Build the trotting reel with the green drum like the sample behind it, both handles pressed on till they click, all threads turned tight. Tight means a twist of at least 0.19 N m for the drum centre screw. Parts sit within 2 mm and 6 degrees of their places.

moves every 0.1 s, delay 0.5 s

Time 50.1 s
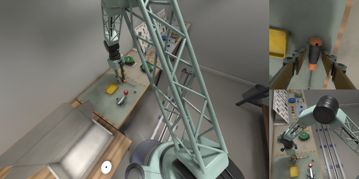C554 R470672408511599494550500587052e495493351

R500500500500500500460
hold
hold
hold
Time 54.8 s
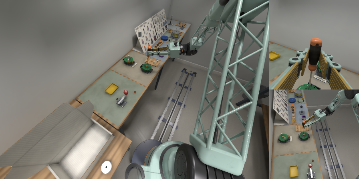C554 R538623447402517514514499599032e600511372

R500504500
R499505500
hold
R499505500
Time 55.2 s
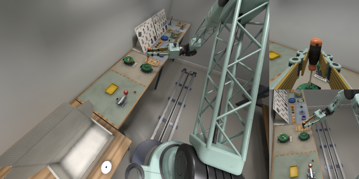C554 R538624447402517514514499599032e600512373

hold
hold
R499505500499505499500
R499505499499510499500
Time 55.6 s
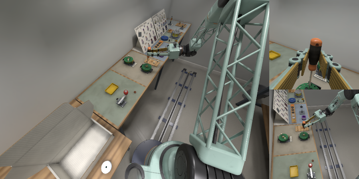C554 R538625447402516514514499599032e600513373

R499505498500514499500
R499505498498515499500
R498504498497516499500
R498503498497516499500
R498503497498517500500
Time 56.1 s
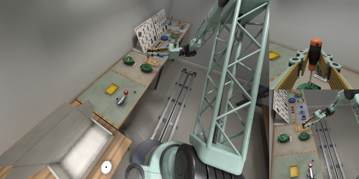C554 R538625447403516517517499599032e600511372

R498503498498517500500
R497503498497516500500
R497503499497516501500
R498503499497517501500
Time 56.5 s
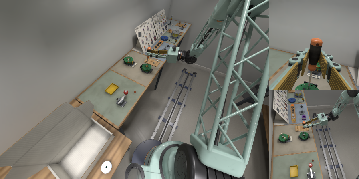C554 R538625446410516542542498591032e599503367

R497503499498518501500
R497503499498518501500
R498504499498518502500
R498504499498516502500
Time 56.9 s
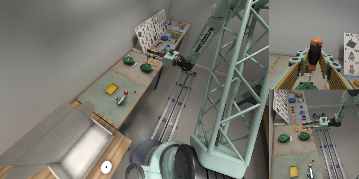C554 R537625445426516565565497576032e592496364

R499503500498512501500
R499502501498504501500
R500501500499496501500
R502499500499495501500
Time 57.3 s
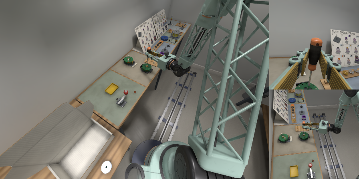C554 R536625445446516582583497555032e580494365

R500496500
R499493500
R500492499
hold
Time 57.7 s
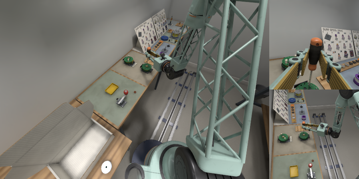C554 R536625444459517589591498542032e571493366

hold
R500500501
hold
R500499500
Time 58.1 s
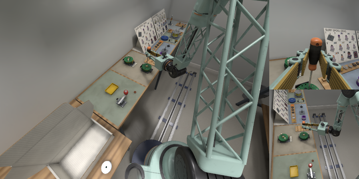C554 R536623444454517587589499546032e573491364

R497494502498497498500
R492488503495494496500
R486485501492491493500
R480487496490489490500
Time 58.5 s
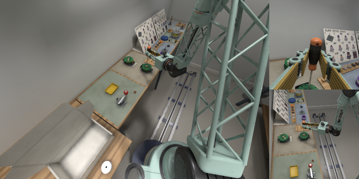C554 R536622444455517587589499546032e573490363

R475492491489488488500
R473498486489488487500
R470502484490488487500
R469504483491489487500
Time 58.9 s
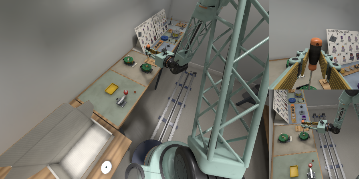C554 R533619445450522584586498552032e573485359

R468505482490489487500
R468506480490490487500
R468508479490490486500
R467510478491491485500
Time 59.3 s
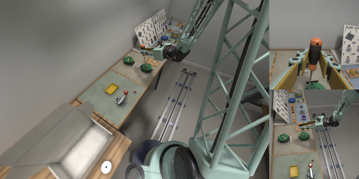C554 R522617441442543569574493567032e568471344

R467511478491492485500
R468511478491494486500
R474511481492496488500
R480509484494497490500
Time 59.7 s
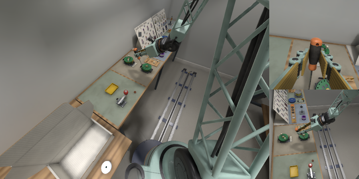C554 R508620432443563552561490579032e558463334

R482509486495497492500
R483509486494497492500
R484510488494498492500
R486509489495500492500
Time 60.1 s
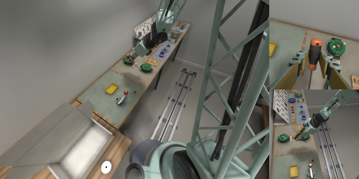C554 R494625423454580538550488586032e545459327

R486509489496500493500
R487508489496500493500
R487511489495500493500
R486514488494500492500
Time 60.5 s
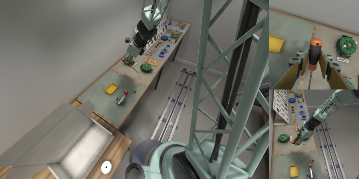C554 R486628417464588529545489589032e535458325

R486516488494501491500
R487518489493501491500
R486528490491502489500
R486540491489503487500
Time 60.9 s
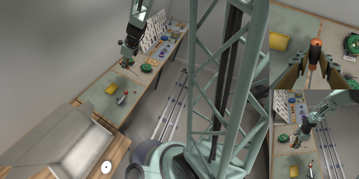C554 R480632412474594523544490589032e527459325

R490548497490504486500
R496549503490504487500
R498544505492503491500
R499537504495502495500
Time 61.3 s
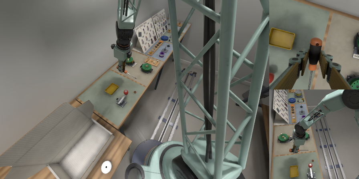C554 R474640407487598514543493590032e517464328

R500525501499501498500
R500517500
R500509499
R500505500
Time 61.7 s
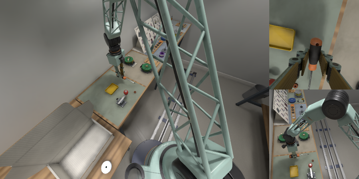C554 R471661407507600497548499588032e501481342

hold
hold
hold
hold
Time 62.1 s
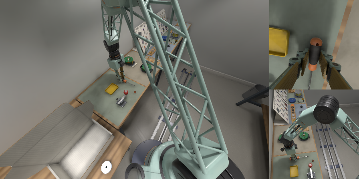C554 R471671407511599494549500587032e496493351

R500500500500500500514
hold
hold
hold
R500497500
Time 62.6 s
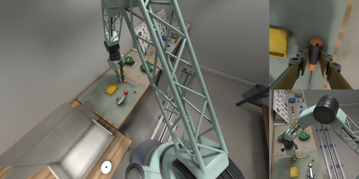C554 R471672407510599494549500587032e496493351

R500489500
R501477501
R503464502
R509458506500500500479
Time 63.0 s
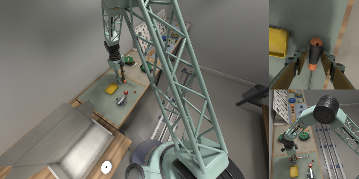C554 R471672407510599494549500587046e496493351

R519462512501499502500
R530474519502497504500
R539488525504495507500
R543496529506495510500
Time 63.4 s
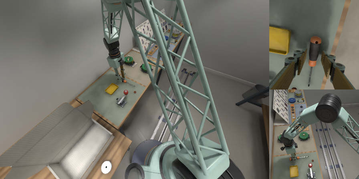C554 R471665408510599494549500587046e497490349

R544501529508495511500
R542501527508495511500
R540501525507496511500
R539501526507497511500
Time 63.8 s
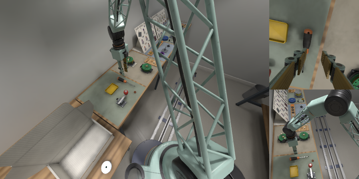C554 R481650414506600498546500589046e507480343

R539501526507499511500
R540501526506500511500
R541502526506501512500
R543501528507504513500
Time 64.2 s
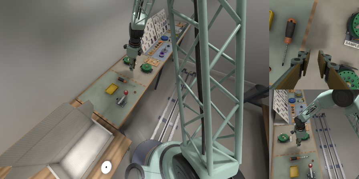C554 R499651426489599507539498592025e526476347

R546501530507506513500
R546501531507508514500
R545502531507510514500
R544502529508511513500
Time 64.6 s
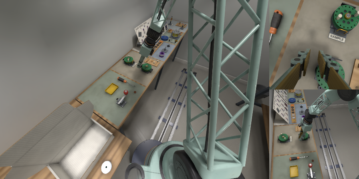C554 R516651438472595515538497593025e544478352

R542502528508512512500
R539505527508513512500
R533510526508514511500
R525518523508514510500
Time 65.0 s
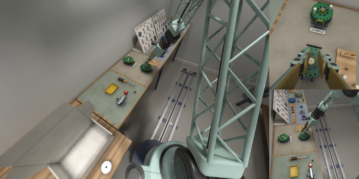C554 R536652451456586526547497588025e565483358

R516521518507512508500
R508519511506509505500
R501513505504506503500
R498506501
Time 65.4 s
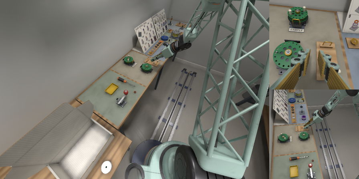C554 R555654463448574543563499578025e583492363

hold
hold
hold
hold
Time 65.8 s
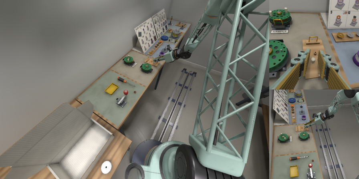C554 R561661470448564557574500568025e591502369

hold
R498500500
hold
hold
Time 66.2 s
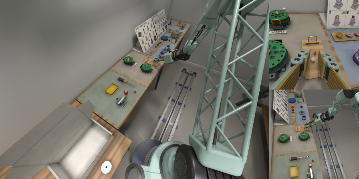C554 R561662470448563558575500566025e591504370

hold
R499504502
R498508504500501500500
R497513504
R497513503
